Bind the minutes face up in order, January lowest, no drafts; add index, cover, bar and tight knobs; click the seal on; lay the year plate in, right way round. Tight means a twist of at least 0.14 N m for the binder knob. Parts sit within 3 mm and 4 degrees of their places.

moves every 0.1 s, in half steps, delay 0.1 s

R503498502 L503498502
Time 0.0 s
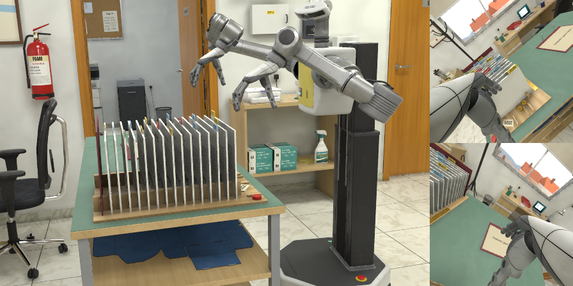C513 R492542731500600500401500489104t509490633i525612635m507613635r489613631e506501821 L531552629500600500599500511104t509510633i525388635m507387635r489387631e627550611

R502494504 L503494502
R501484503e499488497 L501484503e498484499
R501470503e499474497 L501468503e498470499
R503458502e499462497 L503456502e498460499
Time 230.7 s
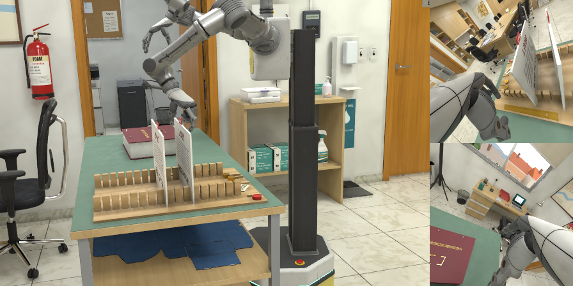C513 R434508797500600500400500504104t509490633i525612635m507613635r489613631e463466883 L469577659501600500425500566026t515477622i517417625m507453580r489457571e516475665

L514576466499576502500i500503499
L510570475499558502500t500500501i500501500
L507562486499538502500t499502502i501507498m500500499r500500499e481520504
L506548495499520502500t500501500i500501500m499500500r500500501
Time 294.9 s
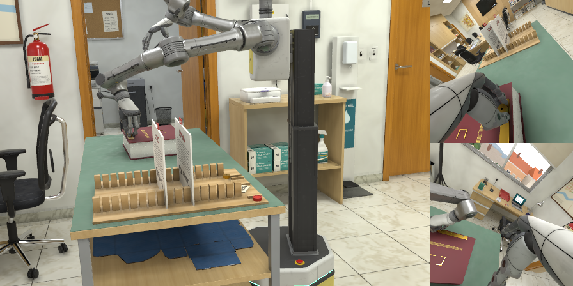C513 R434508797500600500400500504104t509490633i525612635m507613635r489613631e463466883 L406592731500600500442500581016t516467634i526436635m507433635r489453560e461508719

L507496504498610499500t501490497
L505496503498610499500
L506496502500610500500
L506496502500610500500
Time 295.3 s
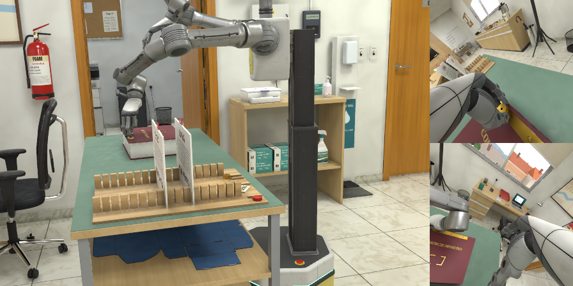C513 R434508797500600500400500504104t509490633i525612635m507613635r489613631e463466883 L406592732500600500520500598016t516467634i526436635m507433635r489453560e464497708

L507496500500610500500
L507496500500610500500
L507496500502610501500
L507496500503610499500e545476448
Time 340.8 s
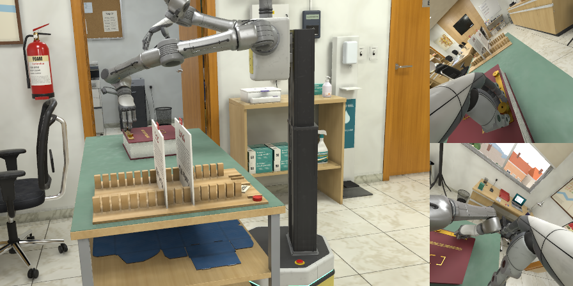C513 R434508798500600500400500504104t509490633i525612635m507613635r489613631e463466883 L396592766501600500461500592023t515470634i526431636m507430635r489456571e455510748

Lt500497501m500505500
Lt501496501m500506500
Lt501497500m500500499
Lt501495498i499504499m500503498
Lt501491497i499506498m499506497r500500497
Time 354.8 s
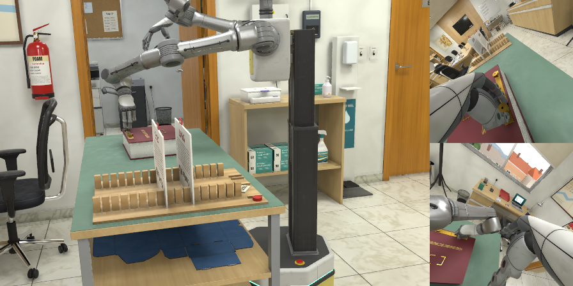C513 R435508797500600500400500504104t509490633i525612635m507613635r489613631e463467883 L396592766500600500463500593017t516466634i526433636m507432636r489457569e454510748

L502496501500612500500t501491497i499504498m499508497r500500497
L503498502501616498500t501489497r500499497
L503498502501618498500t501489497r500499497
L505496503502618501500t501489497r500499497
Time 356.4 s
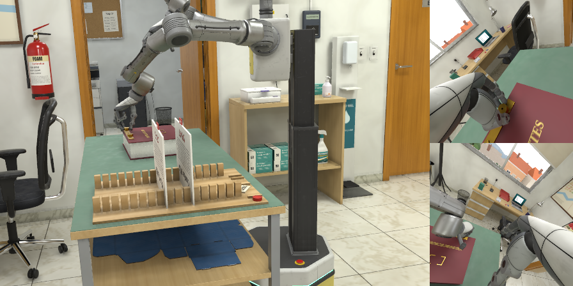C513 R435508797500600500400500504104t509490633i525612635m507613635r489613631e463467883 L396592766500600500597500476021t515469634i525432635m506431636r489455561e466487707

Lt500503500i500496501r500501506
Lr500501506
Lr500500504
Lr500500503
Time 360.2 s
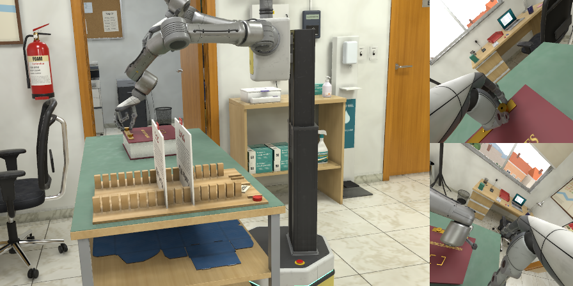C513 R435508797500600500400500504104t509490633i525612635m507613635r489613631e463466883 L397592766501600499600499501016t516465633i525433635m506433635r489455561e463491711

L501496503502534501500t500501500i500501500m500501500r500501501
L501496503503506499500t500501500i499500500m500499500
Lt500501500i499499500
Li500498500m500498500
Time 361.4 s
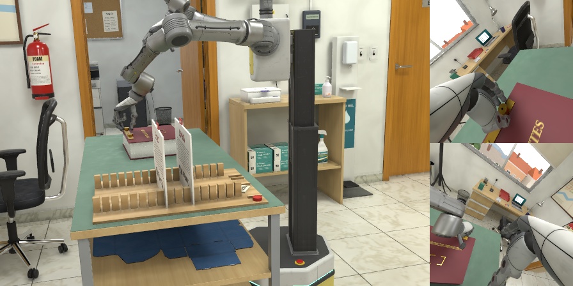C513 R434508797500600500400500504104t509490633i525612635m507613635r489613631e463467883 L396592766500600500597500476029t515472634i525427635m506426635r489457567e466488707

hold
hold
L505500503500466500500r500500501e492518512
L502500504500418500500
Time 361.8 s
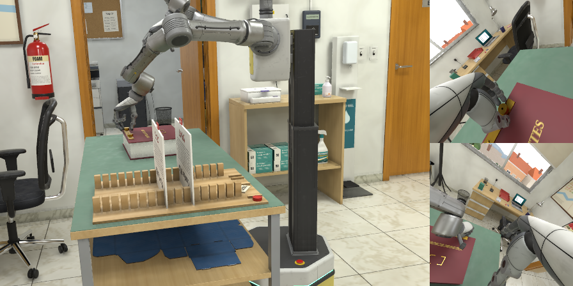C513 R434508797500600500400500504104t509490633i525612635m507613635r489613631e463467883 L396592765500600500598500479030t515472634i525426635m507426635r489456571e466488707

L499498504499388502500
L499496504497382501500
L501496503497382501500
L503498502497382501500
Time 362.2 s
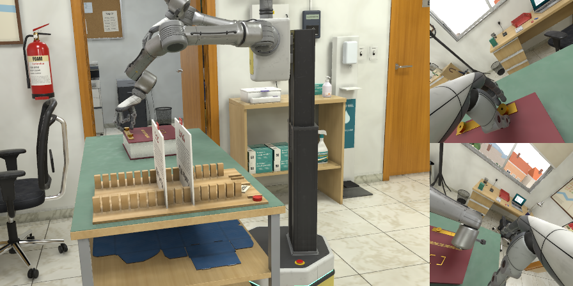C513 R435508798500600500400500504104t509490633i525612635m507613635r489613631e463467883 L396592766500600502583499556030t515472634i525426635m507426635r489457571e461493716

L503498502496382499500
L503498502497380498500
L504498501498382499500
L504498501498384499500
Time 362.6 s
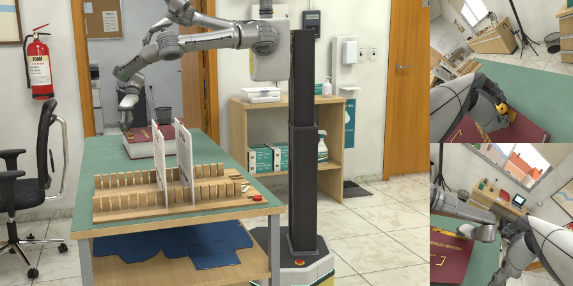C513 R434508797500600500400500504104t509490633i525612635m507613635r489613631e463467883 L396592766500600501509499600030t515472634i525426635m507426635r489457571e455502735

L506498502498416499500t500497500i501504500m500504500
L506500502498464499500t501496500m500505500
Li500505500
Lt501497500i500505500
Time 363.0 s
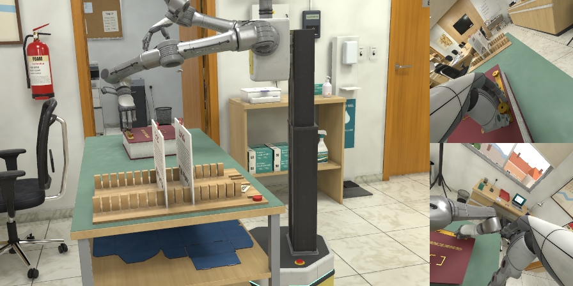C513 R434508798500600500400500504104t509490633i525612635m507613635r489613631e463466883 L396592766500600500461500592023t515469634i526430635m507430635r489457571e455511748

Lt500497500i500505500m500499500
Li500501500m500499500
Lt500501500i500501500m500501500
Lt500497499i499503499m500503499r500500499
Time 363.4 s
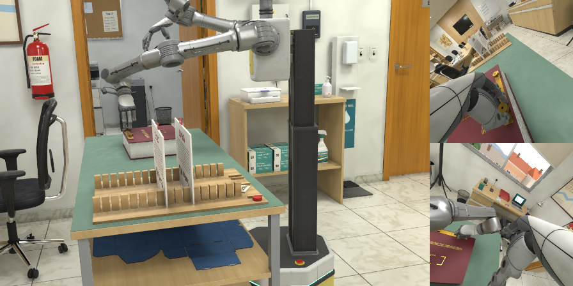C513 R435508797500600500400500504104t509490633i525612635m507613635r489613631e463467883 L396592766500600500462500592020t516467634i526433636m507430635r489457571e455511748

Lr500500497
Lt500496499i499504499m500503499
L503496502499534502500t500496499m500503499r500500497
L503496502499582502500t500494499i499504499m500504499r500500497
L504496501500610500500t500494499i499505499r500500497
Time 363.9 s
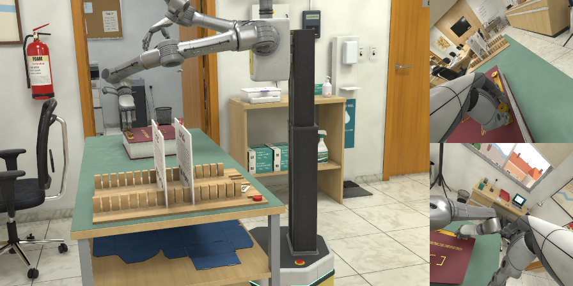C513 R434508797500600500400500504104t509490633i525612635m507613635r489613631e463467883 L396592766500600500471500596018t516466634i526433636m507431635r489456568e455509746

L504496501501616498500t500493498m499505498r500500497
L504496501501616498500t500491497r500499497
L504498501500616500500t500491497i499505498r500499497
L504496501502616501500t500491498r500499497
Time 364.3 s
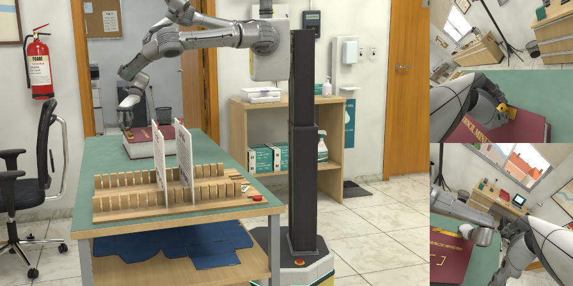C513 R435508797500600500400500504104t509490633i525612635m507613635r489613631e463467883 L396592766500600500553500585017t516466634i525434636m506432635r489456564e457498729

L504496501503618499500t500491498
L504498501503614499500t500491498r500499498
L504498501503610499500t500491498e528480444
L503496499502582501500t500496499i500503499m500502499
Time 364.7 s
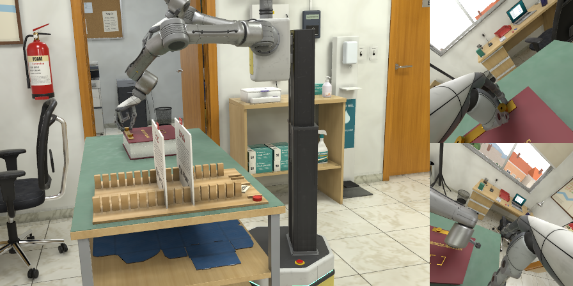C513 R435508797500600500400500504104t509490633i525612635m507613635r489613631e463467883 L396592766501600500599499514016t516466634i525434635m506432635r489455561e463491711

L500496500503538502500t500501500i500501500m500501500r500501501e507490490
Lt500501500i500499500m500499500
Lt500501500
Li500498500
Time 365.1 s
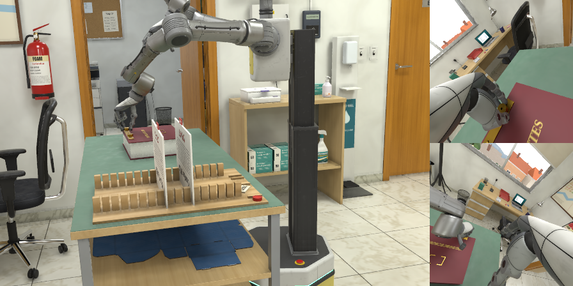C513 R434508797500600500400500504104t509490633i525612635m507613635r489613631e463467883 L397592766500600500597500476019t516467634i525434635m506431635r489455561e466488707

Lt500501500m500498500
Lt499504500i500496500m500496500
Lt499504499m500497500
hold
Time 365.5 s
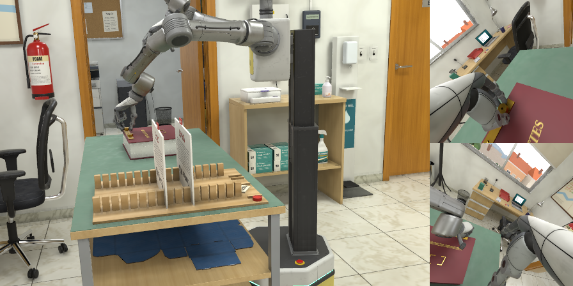C513 R435508797500600500400500504104t509490633i525612635m507613635r489613631e463467883 L396592766500600501597500476023t515469634i525431635m506429635r489456562e466488707

Lt500501500i500497500r500501504
Li500497500m500499500r500501506
Lt500500501r500501506
Lm501499500r500500505
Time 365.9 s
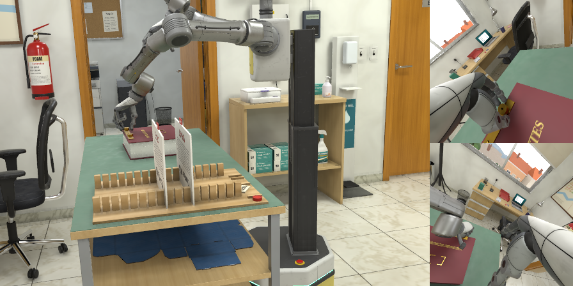C513 R435508797500600500400500504104t509490633i525612635m507613635r489613631e463467883 L396592766500600501597500477029t515472634i525427635m506427635r489457565e466488707

Lt500501500r500500504
hold
L503498502498476499500e496516507
L503498502498432499500
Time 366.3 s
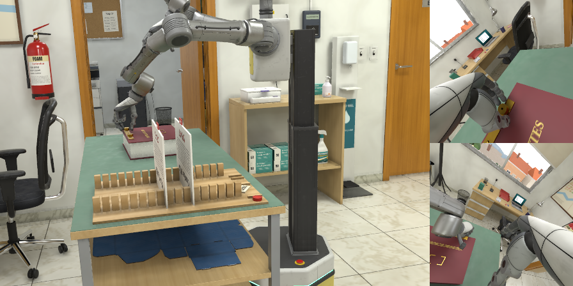C513 R434508797500600500400500504104t509490633i525612635m507613635r489613631e463467883 L396592766500600501597500477030t515473634i525426635m507426635r489457571e466488707

L503498502499398502500
L499496504498384503500
L499496504497382501500
L501498503496382499500
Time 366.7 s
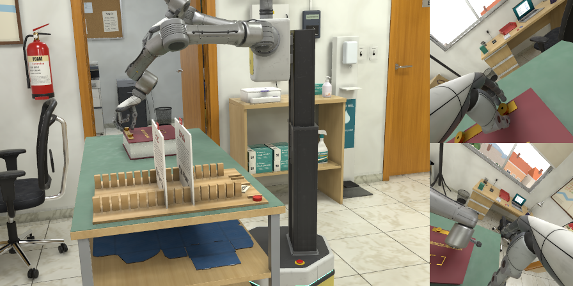C513 R435508797500600500400500504104t509490633i525612635m507613635r489613631e463467883 L396592766500600502591499541031t515473634i525426635m507426635r489457571e461493715

L503498502496382499500
L504498501497380501500
L504498501498382499500
L504498501498382499500
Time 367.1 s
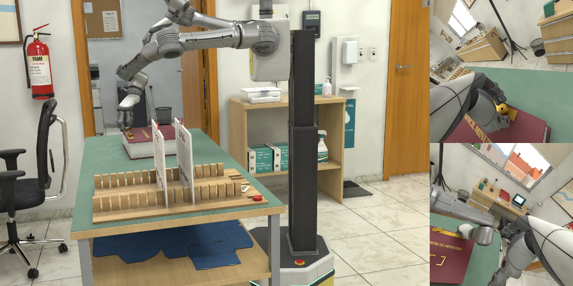C513 R434508797500600500400500504104t509490633i525612635m507613635r489613631e463467883 L396592765499600501526499597031t515473634i525426635m507426635r489457571e456501733

L503498502498406499500t500498500i500503500m500502500
L506500502498452499500t501496500i500505500m500504500
hold
Lt501496500i500505500m500504500
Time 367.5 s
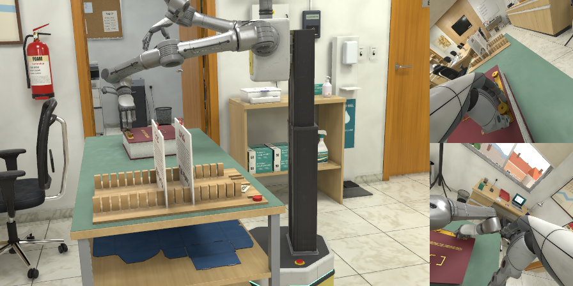C513 R434508798500600500400500504104t509490633i525612635m507613635r489613631e463467883 L396592766500600500462500592027t515471634i525429635m507428635r489457571e455510748

Li500505500m500504500
Lt500497500i500505500m500504500
Lt500502500i500500499m500504500
Lt500499500i500502499m499500500
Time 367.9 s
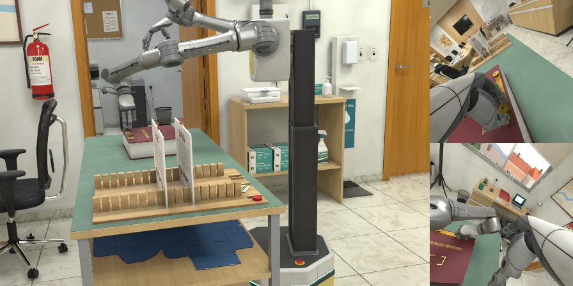C513 R435508797500600500400500504104t509490633i525612635m507613635r489613631e463467883 L396592765500600500462500592019t515468634i526433636m507433635r489457571e455511748

Lt500495499i499504499m500501499r500500499
Lt501490498i499507499m500504498r500500497
L503498502500522500500t500493499i499506499m500504499
L502498501500568500500t500493498r500500497
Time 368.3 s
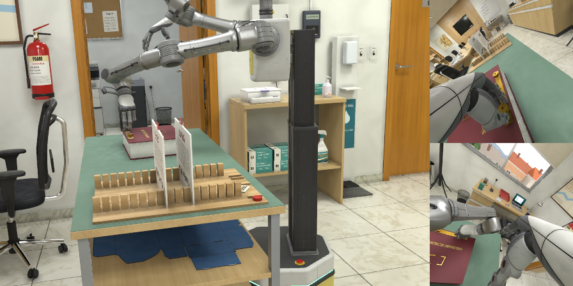C513 R434508797500600500400500504104t509490633i525612635m507613635r489613631e463467883 L396592766500600500463500593018t516467634i526433636m507433635r489457569e455510748

L502496501500604500500t500493498i499507498r500500497
L503496502502614501500t500492498m500504499r500500497
L503498502502616501500t500491498i499507498m500505498r500500497
L503498502500616500500t500491498r500499497
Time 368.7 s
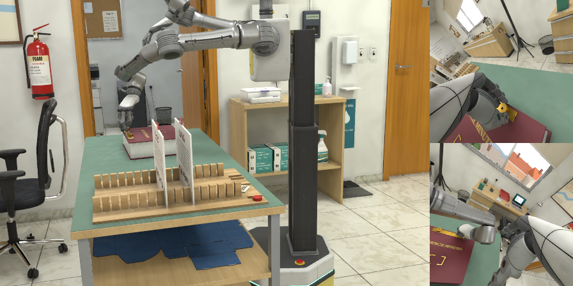C513 R435508797500600500400500504104t509490633i525612635m507613635r489613631e463467883 L396592766500600500537500593017t516467634i526434636m507433635r489457566e455501734

L503496502500616500500t500490497r500499497
L503498502501616498500t500490497r500499497
L504498501503614499500t500491497r500499498
L504498501503610499500t500491497
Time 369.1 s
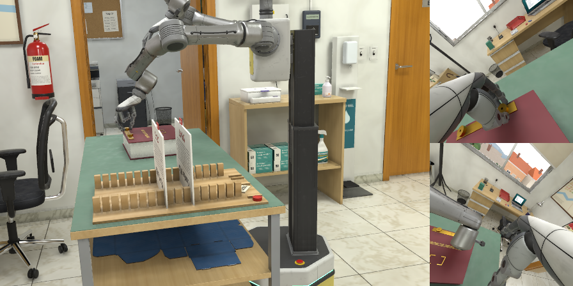C513 R435508797500600500400500504104t509490633i525612635m507613635r489613631e463467883 L396592766501600499595500530016t516466634i526435636m506433635r489455562e461493716

L504498501503594499500t500494499i499504499m500504499e520478463
L502496501503552502500t500499500i500501500m500501500
Lt500501500i500500499m500500499r500501501
L502498501503500499500i500499500m500499500
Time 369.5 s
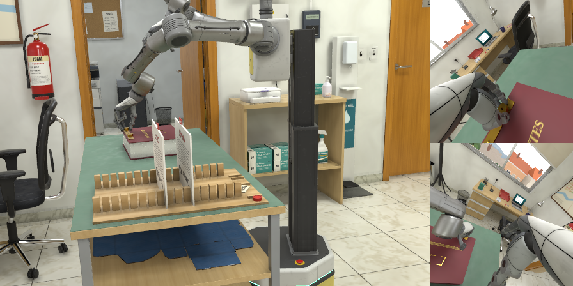C513 R434508797500600500400500504104t509490633i525612635m507613635r489613631e463467883 L396592766500600499597500476018t516467634i526435636m506433636r489455561e465488707

Lt500501500m500499500
Li500498500m500499500
Lt499503500i500496500m500496500
Lt499505500i500492500m500494500r500500503
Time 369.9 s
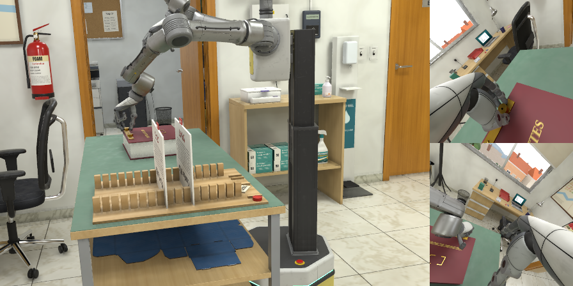C513 R435508797500600500400500504104t509490633i525612635m507613635r489613631e463467883 L396592766500600501597500476021t515469634i526433635m506431635r489456562e466488706

Lm500496500r500501506
Lt500502500r500501506
Lr500500505
Lr500500504
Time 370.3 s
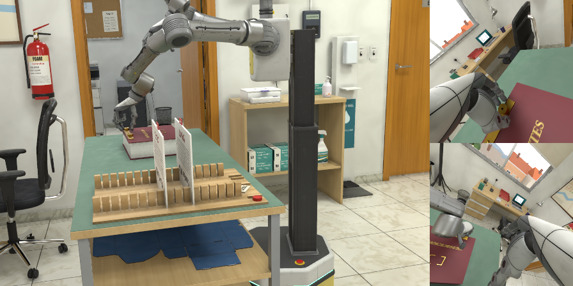C513 R435508797500600500400500504104t509490633i525612635m507613635r489613631e463467883 L396592766500600501597500477031t515473634i526426636m506426635r489457568e466488706

hold
hold
L505498503498452499500e490516518
L503498502498404499500
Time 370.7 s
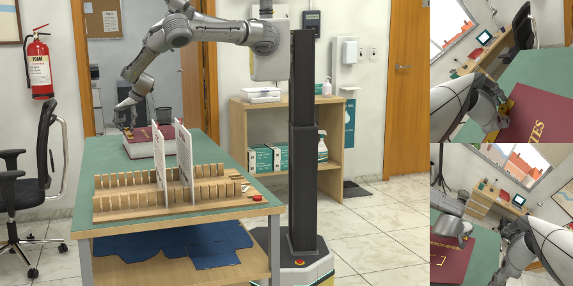C513 R434508797500600500400500504104t509490633i525612635m507613635r489613631e463467883 L396592765501600500598499481031t515473634i526426636m506426635r489457571e466488706

L499496504499384502500
L499494504497380501500
L502498504497380501500
L503500502496382499500
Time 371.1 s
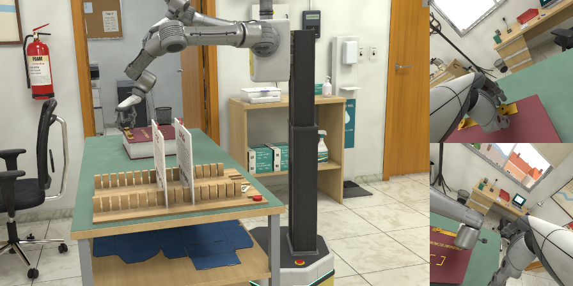C513 R434508798500600500400500504104t509490633i525612635m507613635r489613631e463467883 L396592766500600502579499562031t515473634i526425636m506426635r489457571e460494718

L503500502496382499500
L503498502498382499500
L503498502498382499500
L506498502498390499500t500499500i500503500m500502500
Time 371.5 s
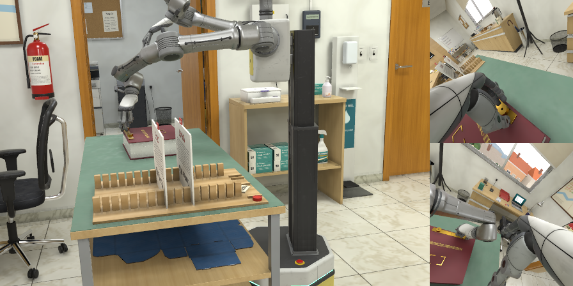C513 R434508797500600500400500504104t509490633i525612635m507613635r489613631e463467883 L396592765500600501502499600031t515473634i526425636m506426635r489457571e455503736

L508498503498432499500t501496500i500506500m500505500
L506500502498476499500
Lt501496500i499506500m500505500
Lt501497501i499506500m500505500
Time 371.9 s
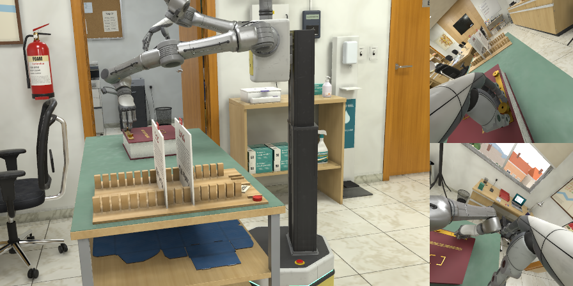C513 R434508798500600500400500504104t509490633i525612635m507613635r489613631e463467883 L396592766500600500461500592023t515470634i526431636m506430636r489457571e454511748

Lt500497501i500501500m500505500
Lt501496500i500500499m500500499
Lt500498499i500504499m500502499
Lt501494498i499507498m500504498r500500499
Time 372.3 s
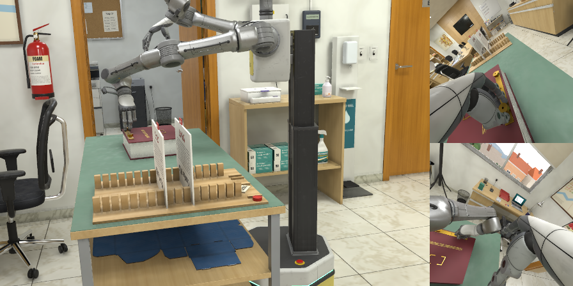C513 R435508797500600500400500504104t509490633i525612635m507613635r489613631e463467883 L396592766500600500461500592019t516467635i526432636m506432636r489457571e454511748

Lt501491497i499510498m500507498r500500497
L503496499500508500500t501489497m500508497
L502496501500550500500t501489497r500500497
L502496501501594503500t501491498i498506498m500505498r500500497
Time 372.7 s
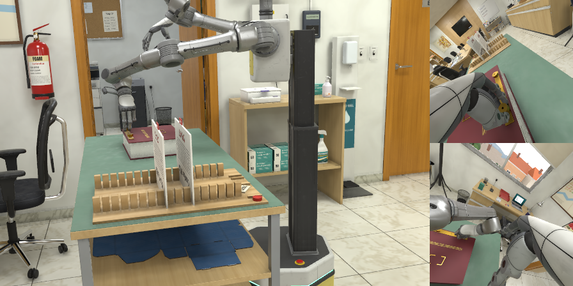C513 R434508797500600500400500504104t509490633i525612635m507613635r489613631e463467883 L396592765501600500468500595016t516466634i527435636m506434635r489457569e454510747

L502496501502612501500t501490497i498506498m500506498r500500497
L501496503500616500500t501489497i498507498r500500497
L502496504500618500500t501489497r500499497
L502496504500618500500t501489497i499506498r500499497
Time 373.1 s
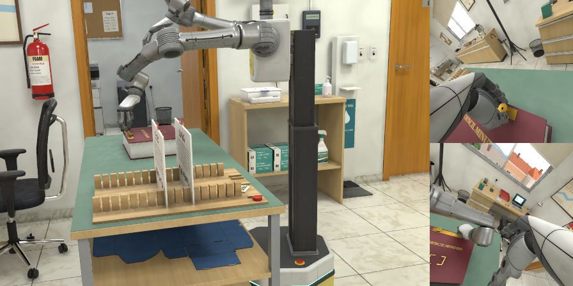C513 R435508797500600500400500504104t509490633i525612635m507613635r489613631e463467883 L396592766500600500549500587016t516466634i526435636m506434635r489457565e456500732

L503496502501616498500t501488497r500499497
L505496503503616499500t501488497r500499498
L505498503503612499500t501488497r500499498
L505498503503604499500t501490498m500505498r500499499e526480450
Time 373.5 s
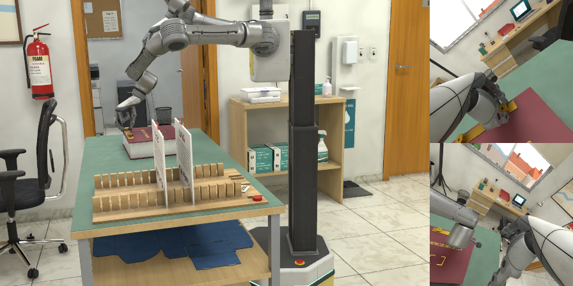C513 R434508797500600500400500504104t509490633i525612635m507613635r489613631e463467883 L396592766501600499598499517016t516466634i526435636m506434636r489455561e462492713

L504496505502570501500t500496499i499502499m500502499
L502496504503526502500t500501500i500501500m500501500r500501501
Lt500501500i500499500m500499500
hold
